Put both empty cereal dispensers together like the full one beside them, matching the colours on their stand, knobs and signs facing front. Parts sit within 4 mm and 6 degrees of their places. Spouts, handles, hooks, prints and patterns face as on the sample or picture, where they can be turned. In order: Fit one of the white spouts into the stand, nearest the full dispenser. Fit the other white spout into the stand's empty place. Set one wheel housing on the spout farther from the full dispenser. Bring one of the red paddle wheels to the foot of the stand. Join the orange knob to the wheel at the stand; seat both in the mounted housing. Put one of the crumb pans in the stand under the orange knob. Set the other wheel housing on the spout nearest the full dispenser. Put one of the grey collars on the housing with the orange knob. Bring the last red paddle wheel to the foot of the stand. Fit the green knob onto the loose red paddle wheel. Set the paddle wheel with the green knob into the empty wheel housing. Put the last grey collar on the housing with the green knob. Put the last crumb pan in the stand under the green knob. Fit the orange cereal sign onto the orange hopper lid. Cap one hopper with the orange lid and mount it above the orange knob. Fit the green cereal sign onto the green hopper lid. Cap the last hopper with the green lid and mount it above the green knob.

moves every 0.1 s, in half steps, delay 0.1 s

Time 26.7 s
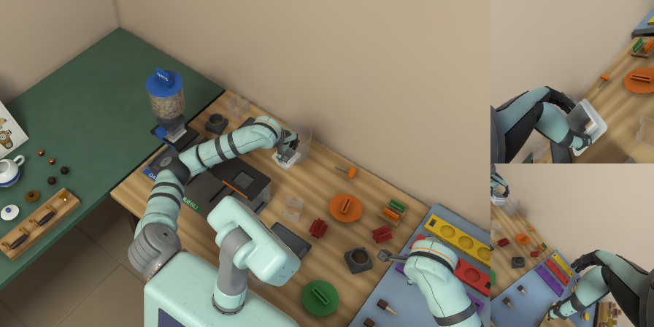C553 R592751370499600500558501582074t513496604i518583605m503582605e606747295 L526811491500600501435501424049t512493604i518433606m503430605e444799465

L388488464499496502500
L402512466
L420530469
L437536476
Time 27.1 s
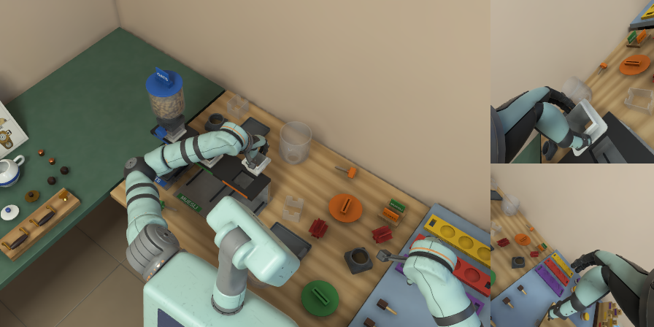C553 R592750370500600500558501581074t513496604i518583605m503582605e606747295 L505813484500600501436501423049t512493604i518433606m503430605e421798461

L456532485e456518475
L475518493499498502500
hold
hold
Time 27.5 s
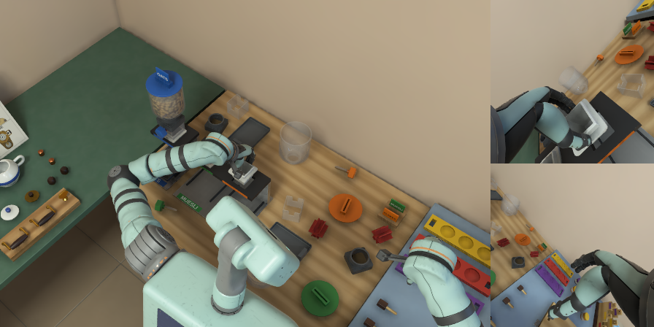C553 R592750370500600500558501581074t513496604i518583605m503582605e606747295 L499818482500600501437500422049t512493604i518433606m503430605e414800458

L500496497
L498498499
L496508499
L496518499
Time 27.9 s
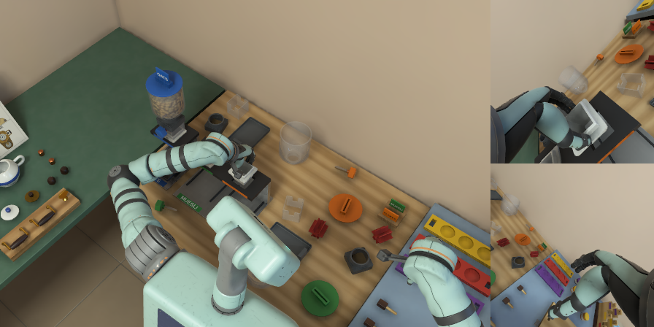C553 R592750370500600500558501581074t513496604i518583605m503582605e606747295 L498819482499600501437500422049t512493604i518433606m503430605e414801457

L496520499501500498500
L498518499
L498514499
L498510499
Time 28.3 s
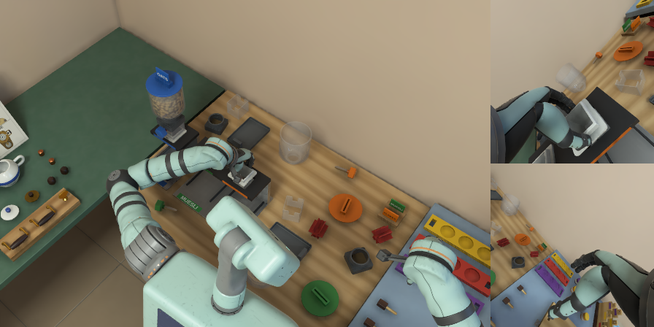C553 R592750370500600500558501581074t513496604i518583605m503582605e606747295 L498823482500600501437501422049t512493604i518433606m503430605e413804456

L498506499
L498506499
L498512499
L498518499
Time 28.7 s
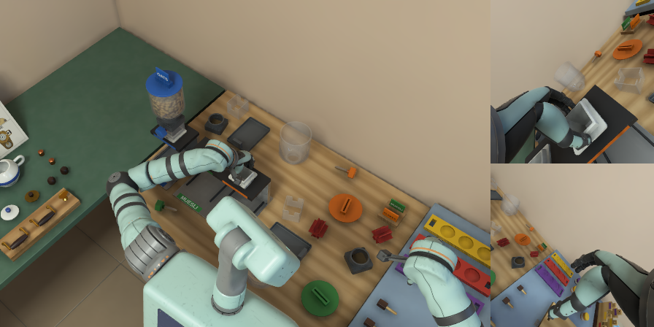C553 R592750370500600500558501581074t513496604i518583605m503582605e606747295 L498826482500600501437501422047t513492605i518432606m503433605e413806455

L498516499
L497510500
hold
hold
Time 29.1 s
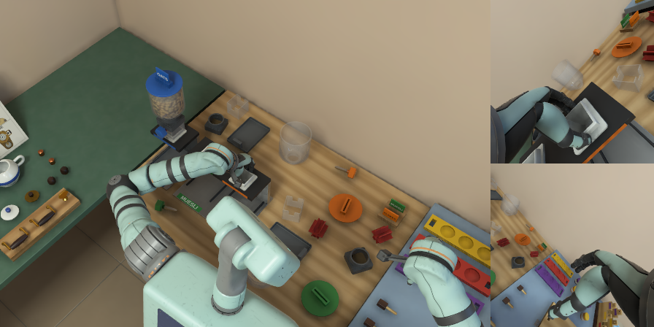C553 R592750370500600500558501581074t513496604i518583605m503582605e606747295 L498829482500600501437501422047t513492605i518432606m503433605e413807454

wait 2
Lt499493500i499506499m500501500
Lt499500500i500499500m500501500
Lt500501500m500499500
Lt500502500i500498500m500498500
Lt500502500i500497500m500497500
Lt500503500i500496500m500496500
Lt500505500i500493500m500492500
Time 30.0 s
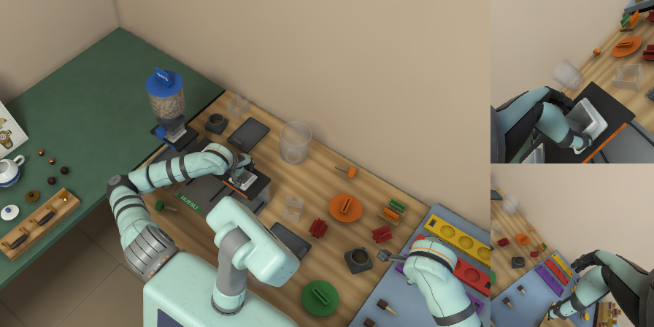C553 R592750370500600500558501581074t513496604i518583605m503582605e606747295 L498829483500600501437501422052t513495605i518429606m503431605e413807454

Lt499506500m500491501
Li500497500m500491501
Lm500498500
L500490497m500501500
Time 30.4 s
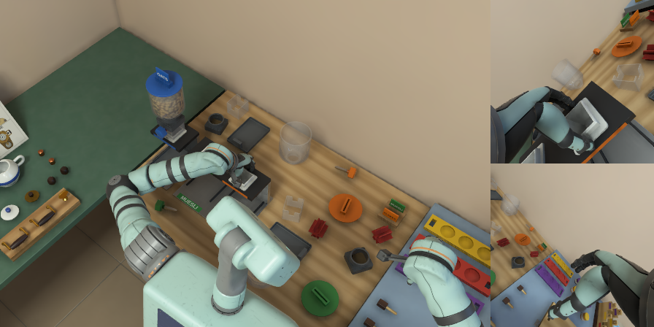C553 R592750370500600500558501581074t513496604i518583605m503582605e606747295 L498829483500600501437501422065t513500605i518424606m503422605e413807454

L500474497e505494507
L490456500t500495500i500503500m500505500e500480510
L478442503t500490500m500505500e487464507
L462430506t500494500i500503500m500505500e472450503
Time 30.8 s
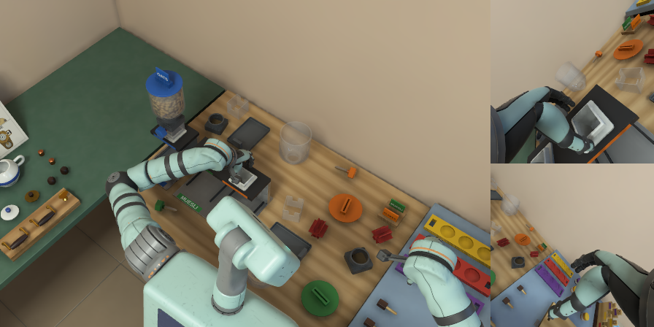C553 R592751370500600500558501582074t513496604i518583605m503582605e606747295 L496821483500600501437501422058t513496605i518426606m503426605e411802456

L448418507t500496500i500503500m500504500e461440497
L438416510t500497500i500503500m500503500e455438490
L433414513i500503500e455438482
L432420512i500501500e455448477
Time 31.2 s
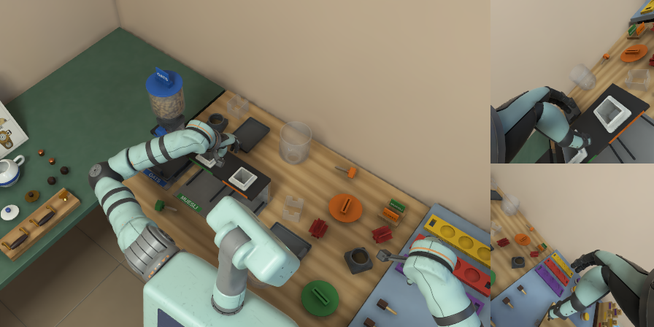C553 R592750370500600500558501582074t513496604i518583605m503582605e606747295 L483802485500600501437501422049t513492605i518429606m503430605e401789453

L430432511t500493500i499504500m500503500e462464475
L434448512t500499500i500500499m500501500e472480478
L440464511i500501500e479496481
L457480506m500499500
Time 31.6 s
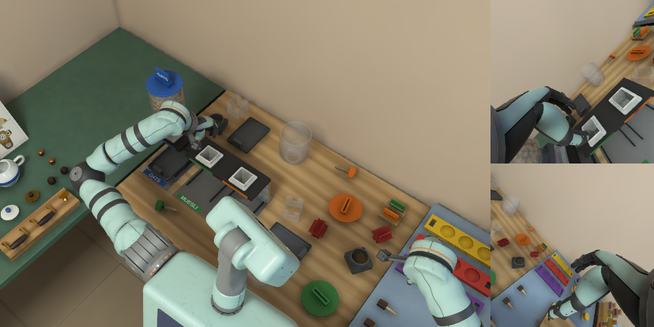C553 R592750370500600500558501581074t513496604i518583605m503582605e606747295 L469791488501600501437501423045t513489605i518431605m503432605e394784447

L480492502t500502500
hold
L498498499
hold
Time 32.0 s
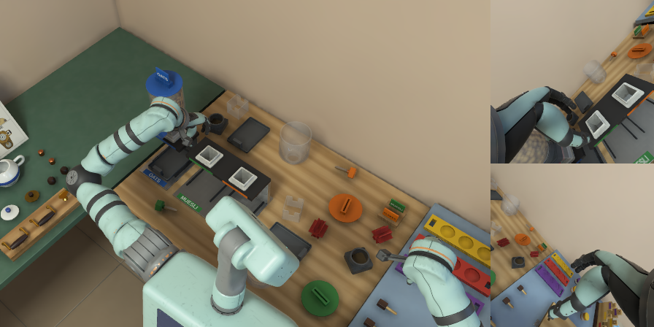C553 R592750370500600500558501581074t513496604i518583605m503582605e606747295 L466790489500600501437501422047t512490605i518431606m503431605e393784447

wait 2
L500498497
hold
L501498496
hold
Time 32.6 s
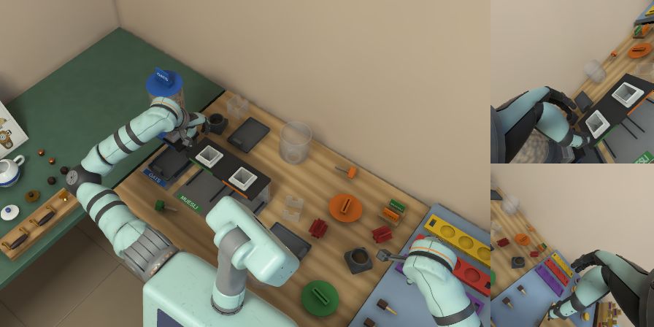C553 R592750370500600500558501581074t513496604i518583605m503582605e606747295 L467790488500600501437501422047t512490605i518431606m503431605e393784446

hold
L498496499
R500500497 L498498499
R502510501e505514507 L500510500498500499500e486476489
R503528502e509534515 L502530501497500500500e478468483
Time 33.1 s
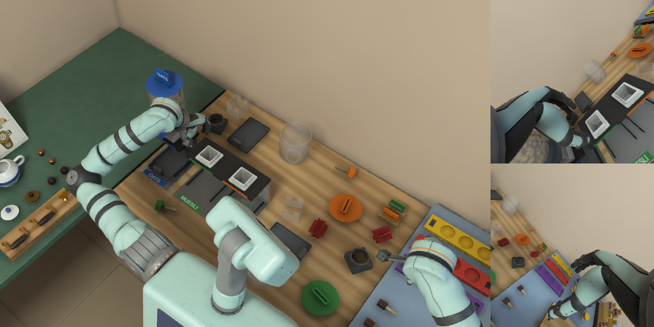C553 R592752370500600500558500582074t513496604i518583605m503582605e606748295 L467791489500600500437501422047t512490605i518431606m503431605e391782445

R503544502499500502500e510550513 L502544501e486494489
R504550501e508554509 L502548501e494524495
R501546498e508552506 L500546500e497538500
R497536495e507544508 L498534496e500540503
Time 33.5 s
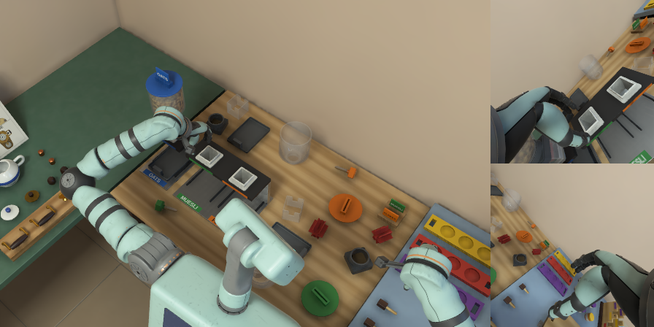C553 R593764371499600499558501581074t513496604i518583605m503582605e608760297 L467804489500600500437500422047t512490605i518431606m503431605e389786444

R493526492e508540512 L495524493e500538503
R495512491501500498500e511538522 L496512492501500498500e502532504
R496500492e511524522 L497498495e505518504
hold
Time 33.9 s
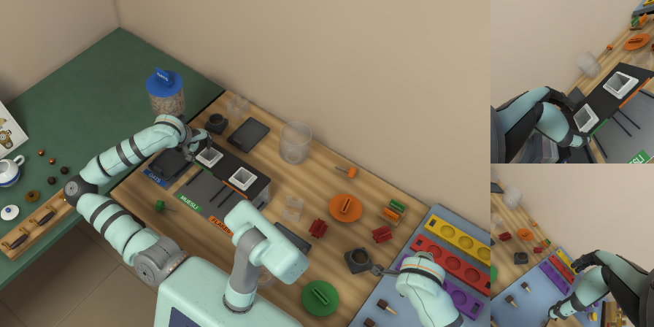C553 R592767370500600500558500582074t513496604i518583605m503582605e609767300 L467806489501600500437501422047t512490605i518431606m503431605e389794444

hold
hold
L498498496
R495498509500496500500
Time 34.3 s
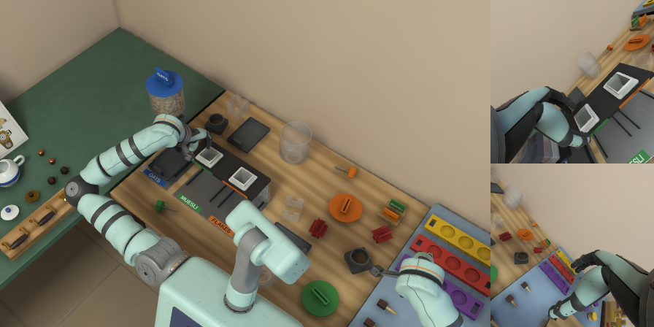C553 R591767370500600500558500581074t513496604i518583605m503582605e609767300 L466806488501600500437501422047t512490605i518431606m503431605e389793444

R483500530500486500500
R472504554500476500500e524496563
R460506575500470500500
R451510586500464500500
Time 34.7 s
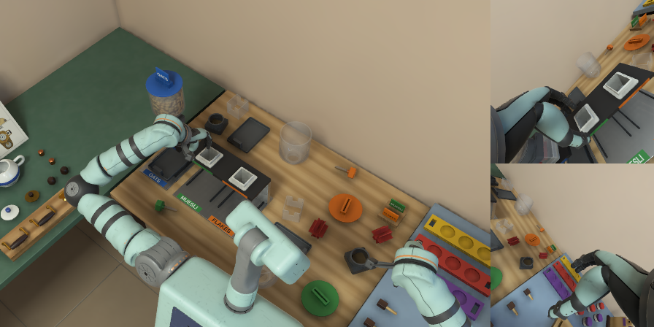C553 R586768381500600499544501590074t513496604i518583605m503582605e614766313 L467806488500600500437500422047t512490605i518431606m503431605e389793444

R447516594502460501500
R448522597502458501500
R446528595503456500500
R446530595503458500500e499550628
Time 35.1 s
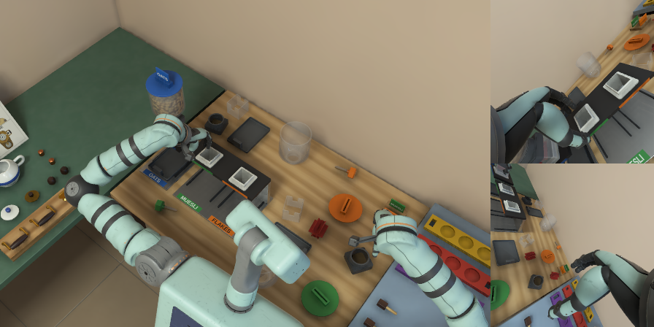C553 R574773403501600499513501599074t513496604i518583605m503582605e618769339 L467806489500600500437500422047t512490605i518431606m503431605e389793444

R449534595502458501500e489558628
R450538593502458501500e480570620
R449544592502458501500
R450548591502458501500
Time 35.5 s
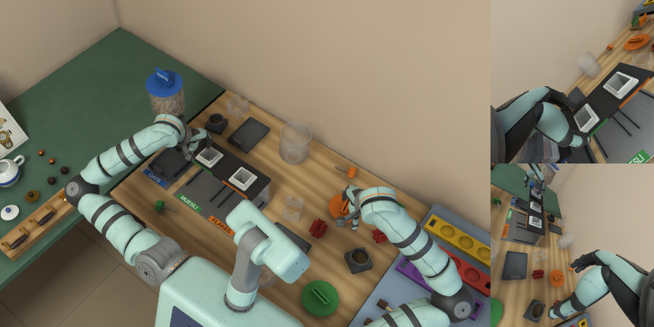C553 R561783427500600498477502597074t513496604i518583605m503582605e613782366 L467806489500600500437500422047t512490605i518431606m503431605e389794444

R454550586504458501500
R455556584503458503500e442588584
R456562583502458501500e433588577
R459566580503458500500e429580566
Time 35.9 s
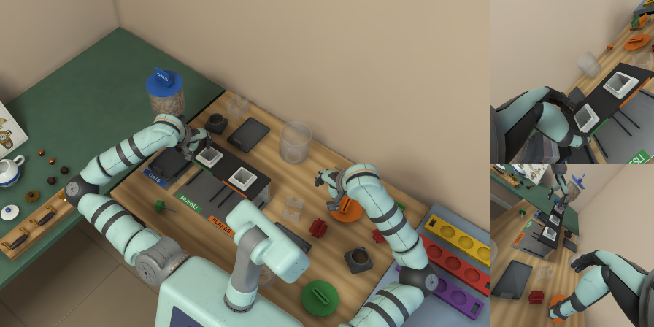C553 R551796447500600499447501585074t513496604i518583605m503582605e601799385 L467806489500600500437500422047t512490605i518431606m503431605e389794444

R461572577503458500500e426574553
R465578572503458500500e425568545
R467586563503458500500e425560535
R469592557502458501500e432550527
